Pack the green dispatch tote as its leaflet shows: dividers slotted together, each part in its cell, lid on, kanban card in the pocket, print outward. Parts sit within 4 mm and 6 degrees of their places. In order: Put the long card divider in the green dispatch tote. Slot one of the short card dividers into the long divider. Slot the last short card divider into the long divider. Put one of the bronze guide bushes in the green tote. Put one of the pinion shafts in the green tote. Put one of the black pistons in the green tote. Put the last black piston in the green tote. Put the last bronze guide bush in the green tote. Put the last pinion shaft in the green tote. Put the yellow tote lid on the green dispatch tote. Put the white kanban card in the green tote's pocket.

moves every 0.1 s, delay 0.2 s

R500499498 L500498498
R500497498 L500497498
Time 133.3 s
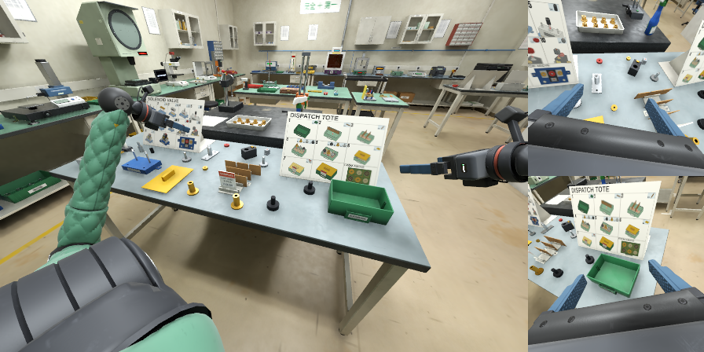C535 R596561347480554582597496526110e655629240 L408565430550558564578502438110e350631322

R500494499e499496502 L500493499e500495501
R500490499e498492501 L501489499e500490501
R500485498e498487501 L501484498e500485500
R500481498e499483501 L500481498e500482500
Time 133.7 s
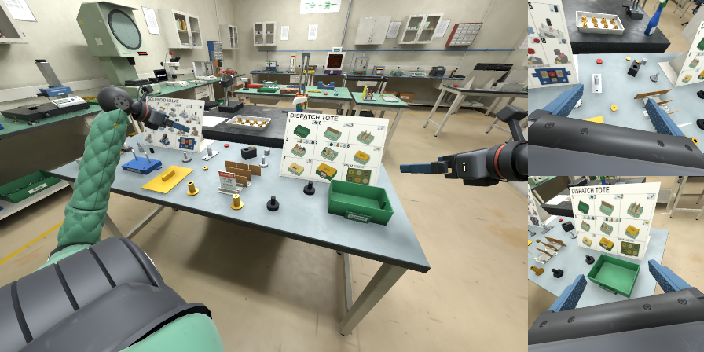C535 R596560347480554582597496526110e655629240 L407565430550558564578501438110e350631322

R500477498e499480502 L500476498e499478501
R500473499e500477504 L500473499e499475503
R500473499e500476504 L500472499e499474503
R501474499e499477503 L500473499e499475502
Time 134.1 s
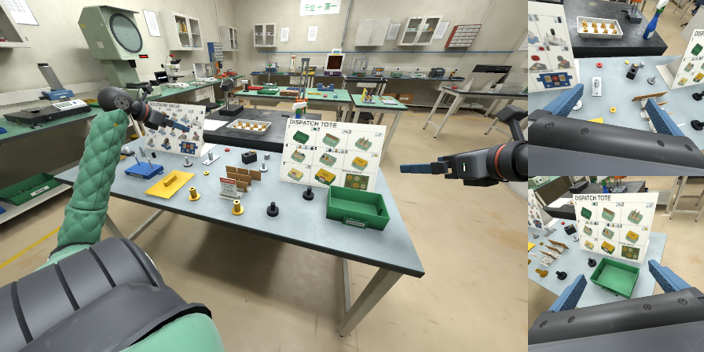C535 R596560347480554582597496526110e655629240 L408564430550558564578501438110e349632322

R501475498e499478502 L500474498e499476501
R500476498e499479502 L501476498e500477501
R500477498e499479502 L501477498e500477501
R500478498e498480501 L500477498e500478501
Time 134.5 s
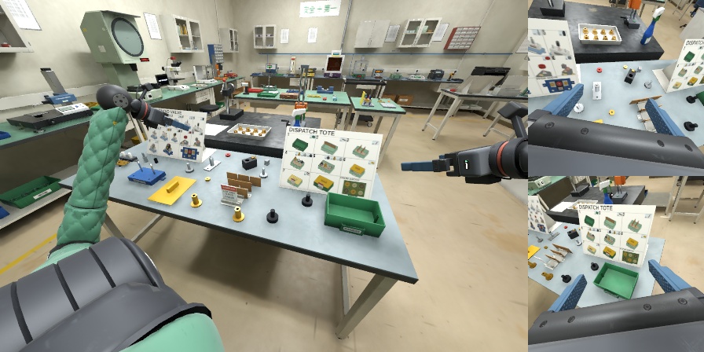C535 R596559347480554582597496526110e655628241 L407563430550558564578501438110e349630322

R500477498e499480501 L500476498e500477501
R500478498e499480501 L500477498e500478501
R501476499e499479502 L500476499e499477501
R501478499e498481501 L500478499e500478501
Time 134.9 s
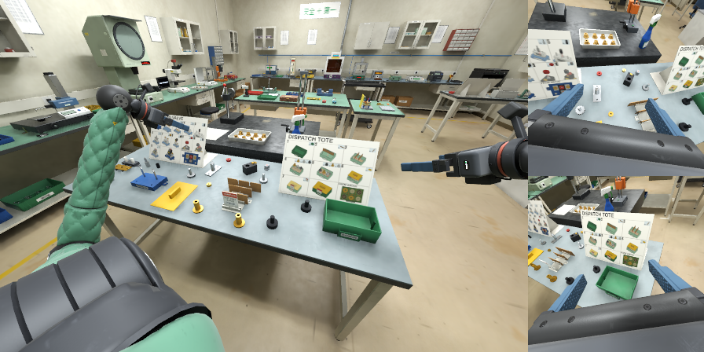C535 R596559347480554582597496526110e655627240 L408563430550558564578501438110e349629322

R500477498e498479502 L501476498e500477501
R500477498e499479502 L501476498e500477501
R500477498e499479502 L500476498e499477501
R500478498e499480502 L500477498e500478501
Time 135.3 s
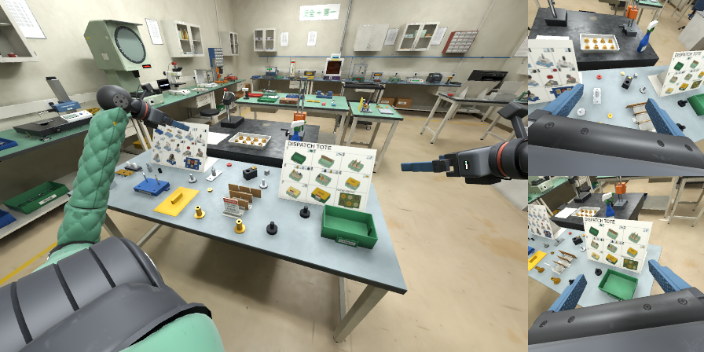C535 R596559347480554582597496526110e655627240 L408563430550558564578501438110e349629322

R500478498e498480501 L500477498e500478501
R500478498e498480501 L500478498e500478500
R501476498e499479502 L500476498e499476501
R501477498e499479502 L500476498e500477502
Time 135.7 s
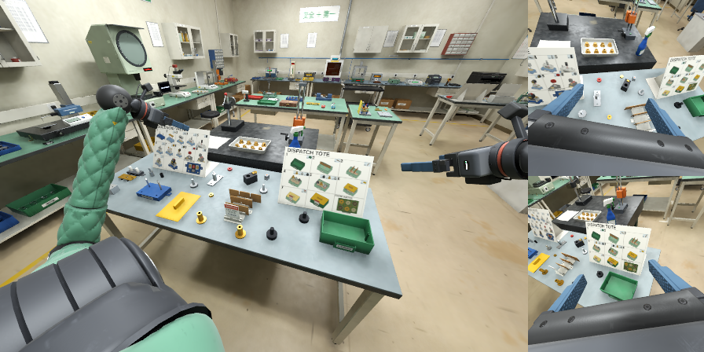C535 R596559347480554582597496526110e655629240 L407564430550558564578501438110e349631322

R500478499e499480502 L501477499e500477502
R500478499e498480502 L501478499e500478501
R500477498e498479502 L500477498e500477501
R500476498e499479502 L500475498e500476501
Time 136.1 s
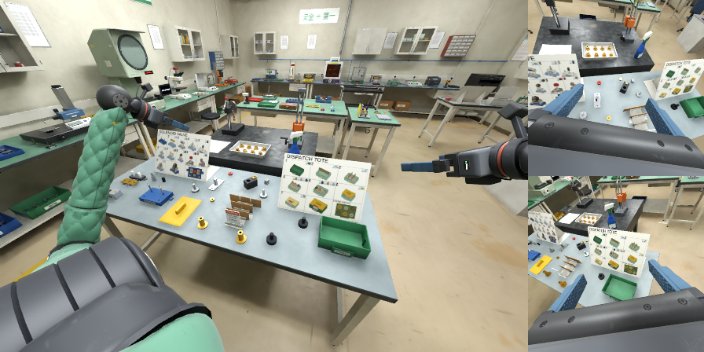C535 R596559347480554582597496526110e655627240 L408564430550558564578501438110e349630322

R500478498e498480501 L500476498e500477501
R501482498e498483499 L500482498e501480499
R501487498e498487499 L501487498e501485498
R500491498e498492500 L501490498e500490500
